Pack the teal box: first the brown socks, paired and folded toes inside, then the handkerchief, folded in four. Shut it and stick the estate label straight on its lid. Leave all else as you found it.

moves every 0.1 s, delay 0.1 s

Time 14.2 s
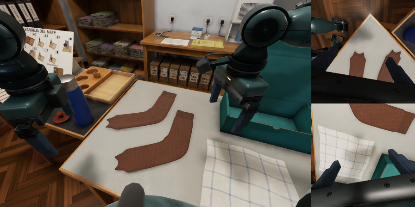C541 R545568320500600500483500599110e614512289 L442568302500600500483500599110e380512260 E491541

E452532
hold
hold
hold
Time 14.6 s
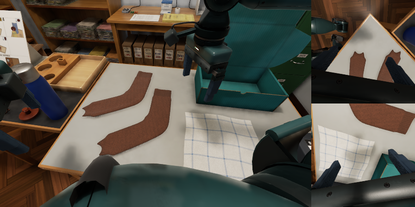C548 R528565328500600500465500594110e601510310 L430565291500600500465500594110e376510239 E480548

hold
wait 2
R498501503500499500491 L500501502500500500491
R489506518502493498500 L503504513499500502500
R479511534505487496484 L505508525499499503486
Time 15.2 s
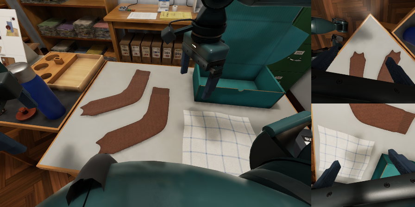C548 R527566329500600500463500593103e598510313 L429565292500600500465500594101e377510240 E480549

R474514543506484495500e463493522 L507510532498499504500
R473513544506483495490e462494520 L507510532498499504490
R473512544506483496500e462498519 L507509531499499504500
R473513544506483496490e463502518 L506509532499499504490
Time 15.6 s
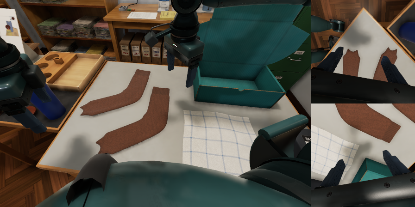C548 R518570344506600507446497584083e586507319 L432569303495600497464501593083e382508251 E480549

R472514545507483496500e462504516 L507510532499499504500
R472513545507483495490e462506514 L507510532499499504490
R472512544507483496500e462508513 L507510532499499504500
R472513544506483496490e463510511 L507509532499499504490
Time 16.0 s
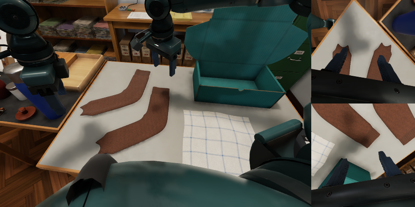C548 R507575362509598518427495568064e570509326 L435573316489599495462500593065e391509263 E480549

R472513545506483496500e463512509 L507509532499498504500
R472513545507483495490e461515508 L507509532499499504490
R472512545507483495500e460517506 L507510532499499504500
R471513544507483496490e460520504 L507510531499499504490
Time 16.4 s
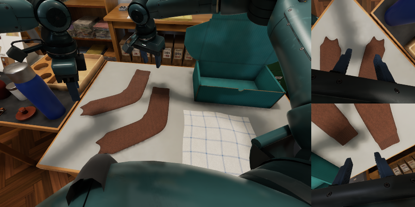C548 R494582383511595529411496546046e550516331 L438577331483598492460500592046e404512277 E480549

R473513543507484496500e460522502 L505511530499499504500
R474514539506485497495e461524500 L504513527499499504495
R479517532505488497500 L501518521499499503500
R484520525504490498500 L497525514
